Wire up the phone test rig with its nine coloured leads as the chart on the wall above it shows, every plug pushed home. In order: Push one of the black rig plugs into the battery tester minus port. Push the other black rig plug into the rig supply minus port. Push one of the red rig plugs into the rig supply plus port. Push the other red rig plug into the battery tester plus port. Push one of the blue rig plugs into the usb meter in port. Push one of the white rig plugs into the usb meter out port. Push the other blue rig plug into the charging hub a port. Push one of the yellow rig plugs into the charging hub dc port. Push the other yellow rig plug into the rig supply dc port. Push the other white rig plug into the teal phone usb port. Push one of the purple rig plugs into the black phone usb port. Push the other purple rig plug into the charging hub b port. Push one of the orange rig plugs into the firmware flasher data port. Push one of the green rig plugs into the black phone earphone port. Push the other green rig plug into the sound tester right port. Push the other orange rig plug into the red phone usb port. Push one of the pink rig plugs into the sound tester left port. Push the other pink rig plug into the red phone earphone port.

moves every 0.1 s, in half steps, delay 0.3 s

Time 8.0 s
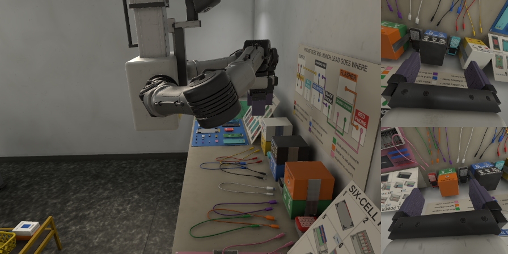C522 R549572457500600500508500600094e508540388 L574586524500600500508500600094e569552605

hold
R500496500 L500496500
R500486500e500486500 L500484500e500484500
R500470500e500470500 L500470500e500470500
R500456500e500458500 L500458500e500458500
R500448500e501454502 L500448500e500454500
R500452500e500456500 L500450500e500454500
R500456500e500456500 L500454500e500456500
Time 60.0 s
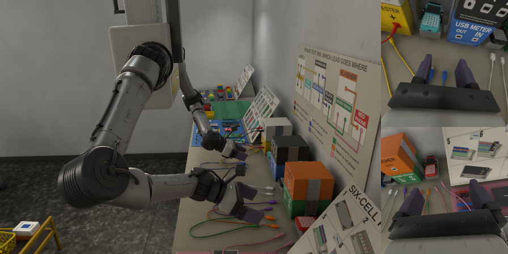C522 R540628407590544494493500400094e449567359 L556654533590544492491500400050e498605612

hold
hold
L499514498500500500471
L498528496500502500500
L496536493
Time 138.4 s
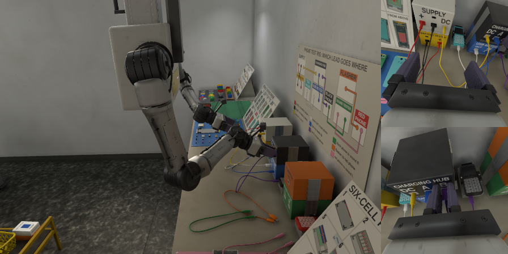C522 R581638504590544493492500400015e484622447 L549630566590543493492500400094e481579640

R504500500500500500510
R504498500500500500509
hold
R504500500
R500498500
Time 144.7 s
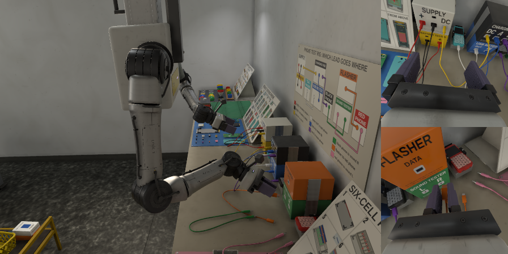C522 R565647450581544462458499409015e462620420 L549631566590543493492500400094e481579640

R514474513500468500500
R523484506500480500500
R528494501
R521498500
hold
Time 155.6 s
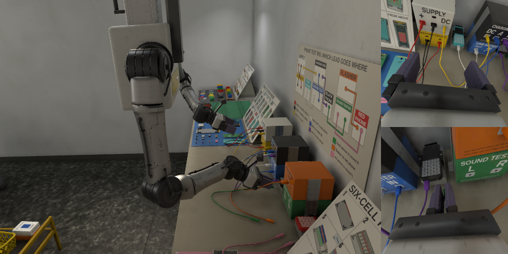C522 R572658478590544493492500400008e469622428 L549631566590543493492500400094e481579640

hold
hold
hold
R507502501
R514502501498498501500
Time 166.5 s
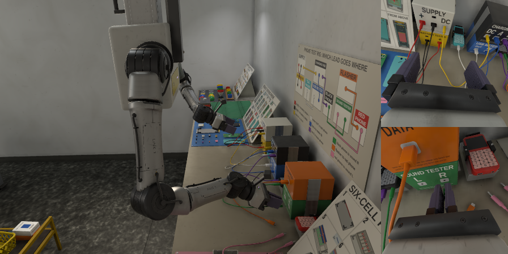C522 R570659448590544493492500400007e465616406 L549631566590543493492500400094e481579640

R518500500
R517498498
R522496499501498497500
R529494498500500496500
R529492498500500496500
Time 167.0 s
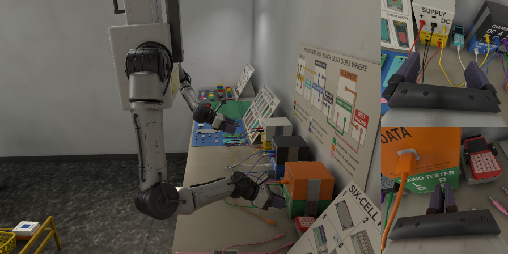C522 R574659447589544492492500400007e468616406 L549631566590543493492500400094e481579640

R529492498
R526492498
R521492498
R520492499
R507496501501500497500
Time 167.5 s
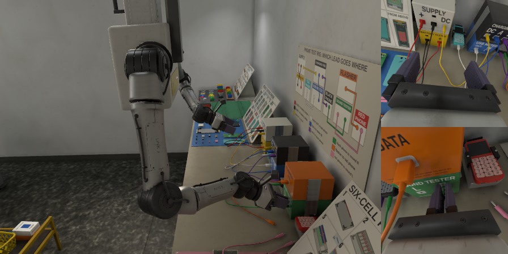C522 R576659447589544493492500400007e470616407 L548631566590544493492500400094e481579640

R496500502500500500500
R494500501
hold
hold
R498500501
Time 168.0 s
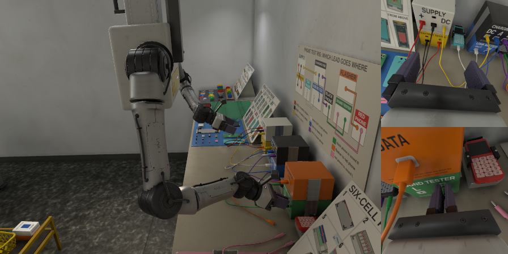C522 R576659447589544493492500400007e470616406 L549630566590543493492500400094e481579640

R503498501500500500510
R504498500
hold
hold
R498498501
R487484498
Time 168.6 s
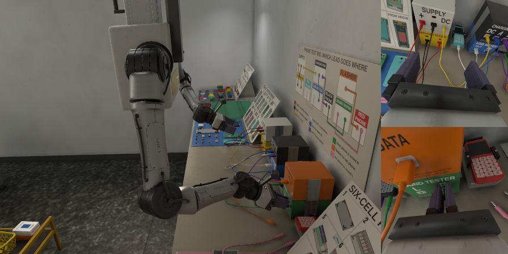C522 R576659447589544493492500400012e470616406 L549631566590543493492500400094e481579640

R475472491500500500533
R471480466
R471492445500502500500
R471498454500514500500
R470500477500528500500
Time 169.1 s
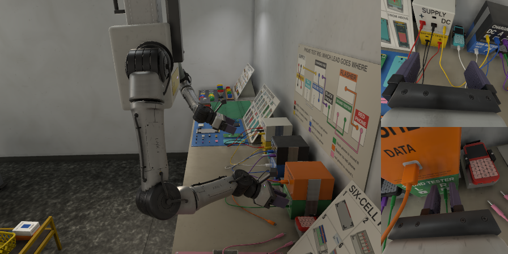C522 R574656446590544493492500400026e468615404 L549630566590543493492500400094e481579640

R470502498502536499500
R471500504500538500500
R472500503500538500500
R473500505500538500500
R473500505500538500500
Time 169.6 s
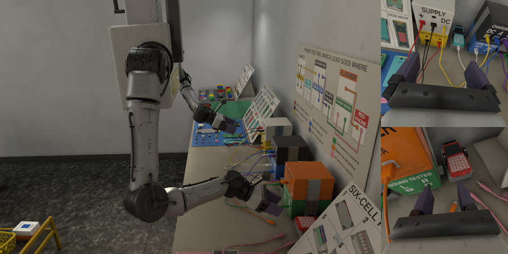C522 R566655438587544478476500403050e460614404 L549631566590543493492500400094e481579640

R473500505500534500500
R477500503500528500500
R485500501498520501500
R491500500498512501500
hold
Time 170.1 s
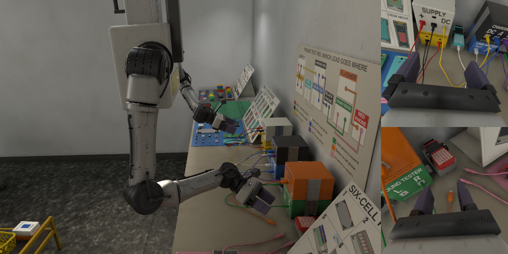C522 R559655439575544451445501417050e455620420 L549630566590543493492500400094e481579640

hold
hold
R509506495502504499474
R517514489502510499500
R520516487500512500500
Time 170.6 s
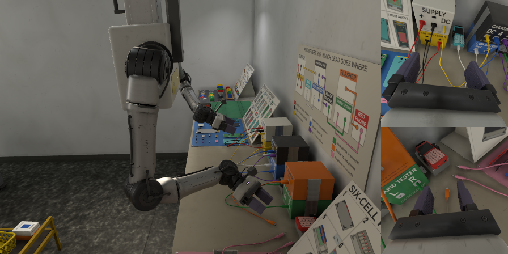C522 R556655439569544443437500423050e455621425 L549631566590543493492500400094e481579640

R517514489500510500500
R508510494500506500500
hold
R500500500
R500498500500500500497
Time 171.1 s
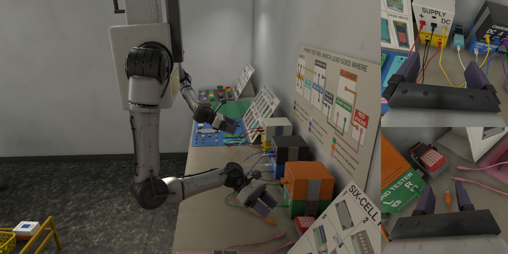C522 R560658437565544438431500427040e459622428 L549630566590543493492500400094e481579640

hold
R500502500
R500516500
R502530499
R500532500
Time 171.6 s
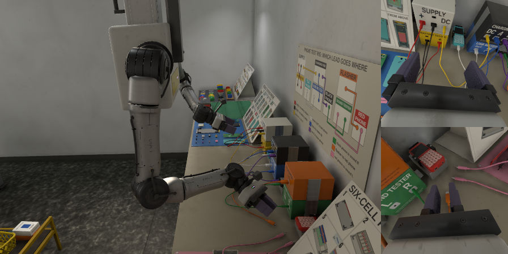C522 R560658436565544438431500428021e459622428 L549631566590543493492500400094e481579640

R500528500
R500524500
R500520500
hold
hold
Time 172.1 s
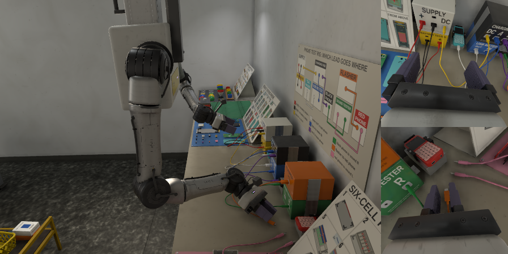C522 R560664436565544438431500428021e460622429 L549631566590543493492500400094e481579640

hold
R500502500500500500479
hold
hold
hold
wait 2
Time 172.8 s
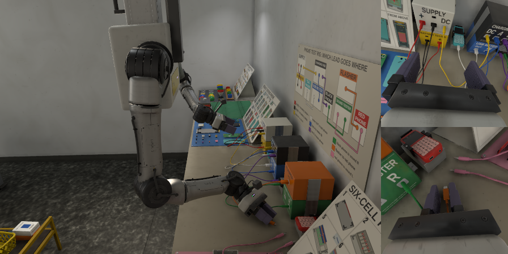C522 R561667436565544438431500428021e461622430 L549631566590543493492500400094e481579640

hold
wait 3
R497480499500496500500
R496464497500492500500
R499468489500480500500
R506482486500470500500
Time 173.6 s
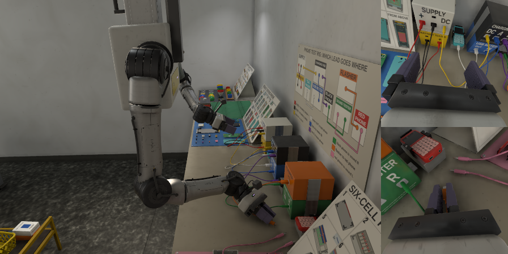C522 R560667436565544437430500428011e461622430 L549631566590543493492500400094e481579640

R510488481500464500500
R509490484502462499500
R509490486500462500500
R509490486500462500500
R509490484500462500500
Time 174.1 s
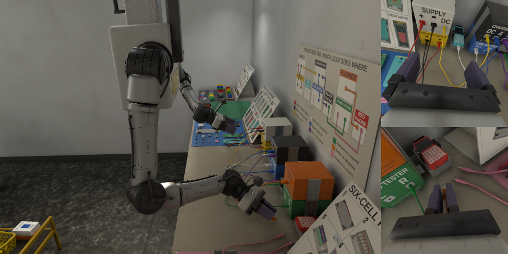C522 R561660434576544452446500416011e457619417 L549631566590543493492500400094e481579640

R508490485500462500500
R511492487500466500500
R518496488502470499500
R527502490502482499500
R528506494
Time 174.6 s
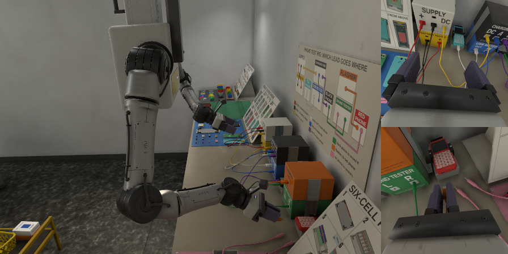C522 R563658430588544481478500402011e457611398 L549631566590543493492500400094e481579640

R518506500
R507502501
hold
hold
hold
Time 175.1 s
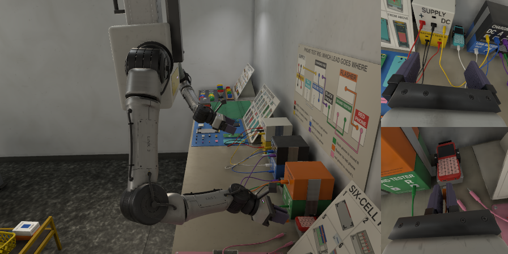C522 R569658428590544493492501400011e462608392 L549630566590543493492500400094e481579640

hold
R511500499497500499500
R521500498
R522498499
R513500500
R506502499
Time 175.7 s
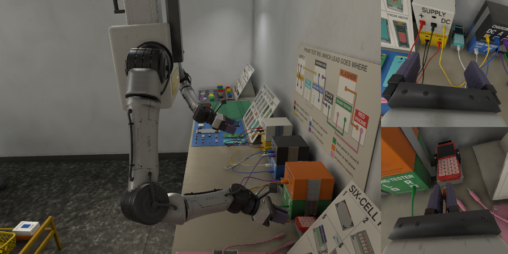C522 R570658428590544493492500400011e463608392 L549631566590543493492500400094e481579640

R506500499
R511498499
R515498499499500498500
R520496499
R526494498500500496500
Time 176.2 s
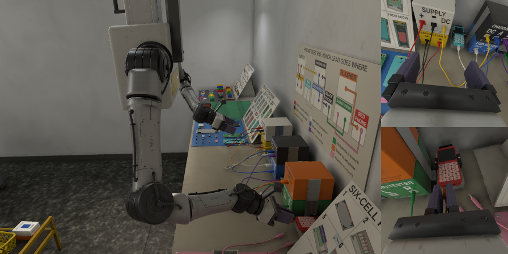C522 R573658427590543493492500400011e465609393 L549631566590543493492500400094e481579640

R526494498
R526494498
hold
R518494500
R507498501499500498500
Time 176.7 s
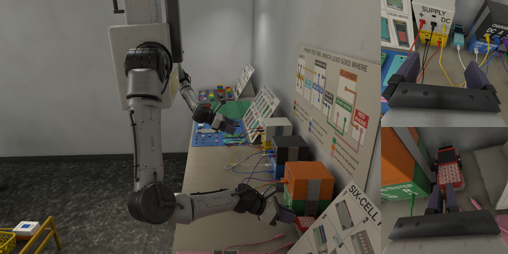C522 R575658427590543493492500400011e467609393 L548631566590544493492500400094e481579640

R496502502500500500500
R494502501
hold
hold
R501500502
